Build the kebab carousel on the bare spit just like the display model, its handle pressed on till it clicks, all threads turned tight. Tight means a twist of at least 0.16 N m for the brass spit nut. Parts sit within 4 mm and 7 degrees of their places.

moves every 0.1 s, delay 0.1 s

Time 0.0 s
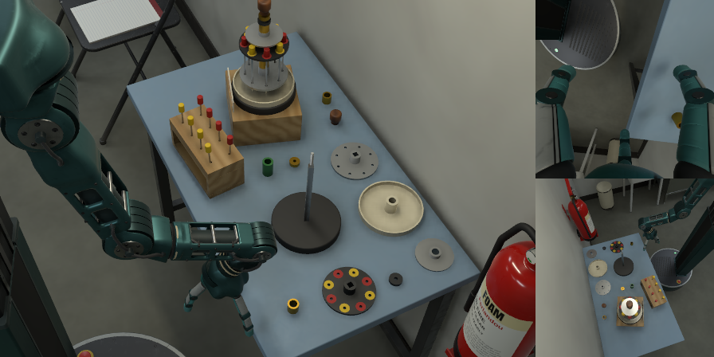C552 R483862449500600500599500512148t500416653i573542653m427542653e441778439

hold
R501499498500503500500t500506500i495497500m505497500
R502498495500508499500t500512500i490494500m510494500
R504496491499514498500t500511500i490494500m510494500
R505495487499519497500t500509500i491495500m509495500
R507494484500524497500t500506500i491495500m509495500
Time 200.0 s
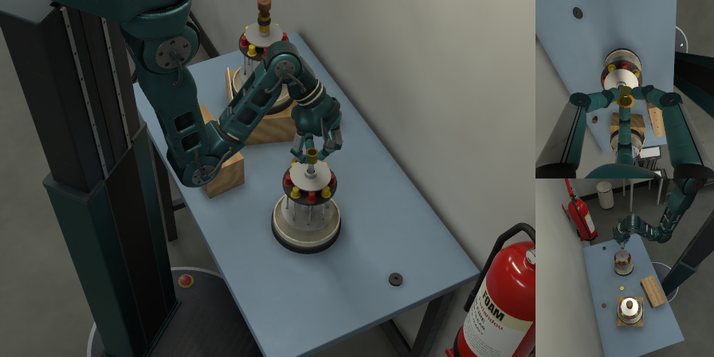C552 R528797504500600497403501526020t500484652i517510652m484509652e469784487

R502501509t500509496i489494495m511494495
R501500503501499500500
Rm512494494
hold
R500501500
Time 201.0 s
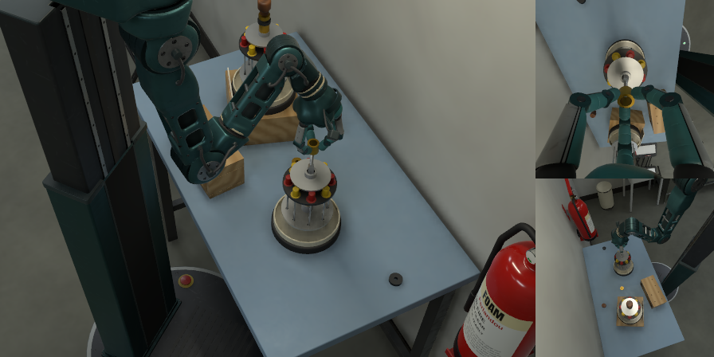C552 R529798509500600499403500522020t500483652i517510652m484509652e469784488

R500513500
R500517500
R500519500
R499519499
R499517500
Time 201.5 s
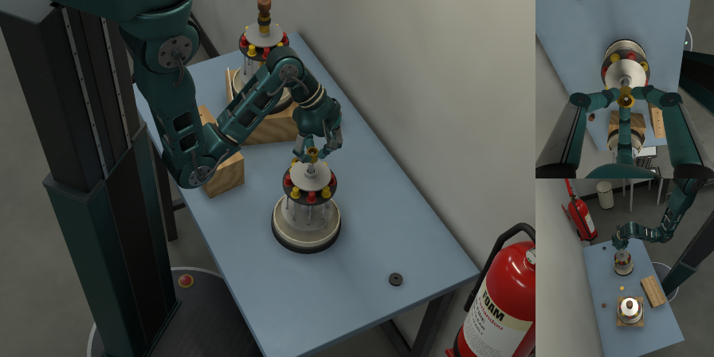C552 R529806509500600499403500522020t500483652i517510652m484509652e465785485

R500516500
R500515500
R500513500
R500511500t500506497i491496496m509495496
Rt500502499i497498499m503498499
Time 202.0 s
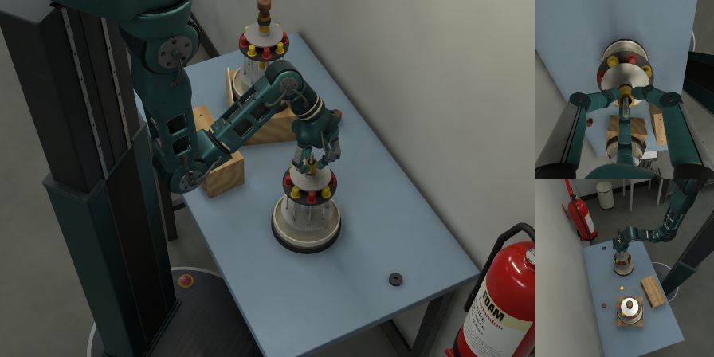C552 R529814509500600499403500522020t500483652i517510652m484509652e461785482

Rt500499500i501500500m499500500
Rt500499500i501501500m499501500
Rt500498500i502501500m498501500
Rt500498500i502501500m498501500
Rt500493500i505503500m495503500
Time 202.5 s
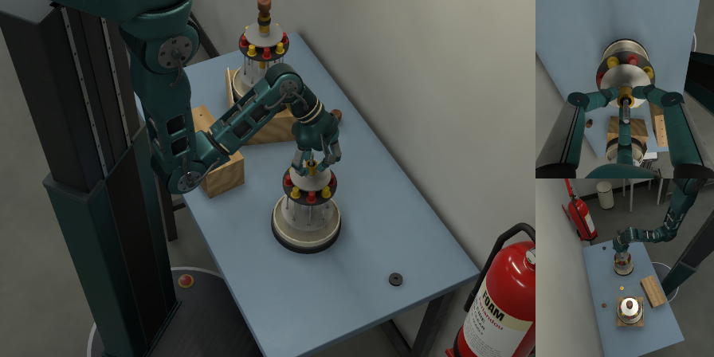C552 R529816509500600499403500522025t500481653i519511652m482511653e460785482

Ri504502500m496502500
Ri502501500
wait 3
Rt500497501i502501501m497502501
Rt500483504i514508504m485508504
Rt500462504i532519504m467519504
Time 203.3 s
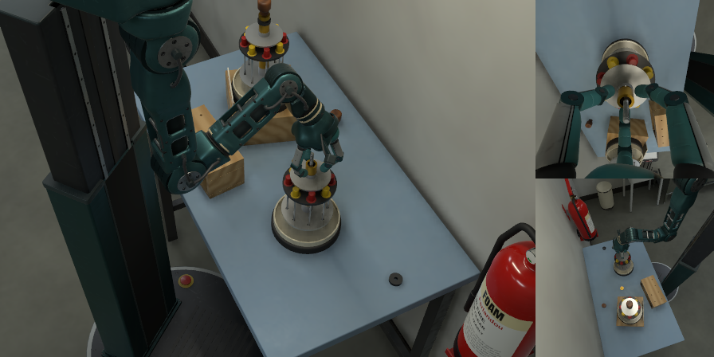C552 R529816509500600499403500522036t500474653i523513652m477513653e460785482

Rt500453500i544525500m457525500
Rt500460496i538522496m463521496
hold
Rt500488497
hold
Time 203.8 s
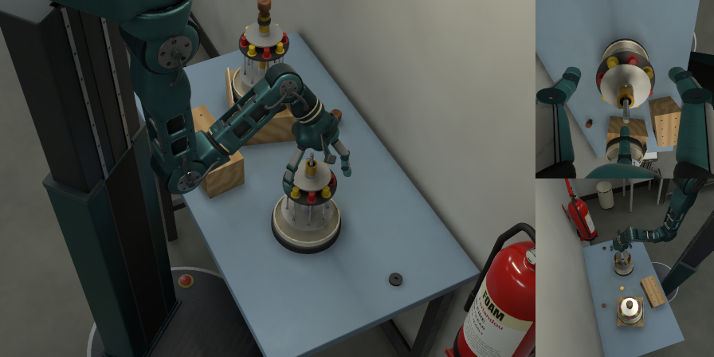C552 R529816509500600499403500522148t500418653i571541653m429541654e460785482

hold
hold
R501490499t500504500i499499500m500500499
R504482498t500511500i494497500m505497499
R518488492500501500500t500513500i490494500m510494500
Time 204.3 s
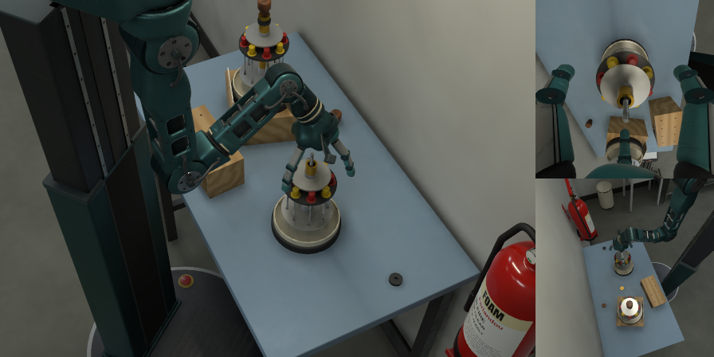C552 R529814509500600499403500522148t500415652i573542652m428542653e461785482

R533501485501502500500t500511500i490494500m510494500
R543515478501502501500t500508500i491495500m510494500
R547524475t500505500i490494500m510494500
R547530472500501500500t500504500i490494500m510494500
R545533471501502499500t500505500i490494500m510494500
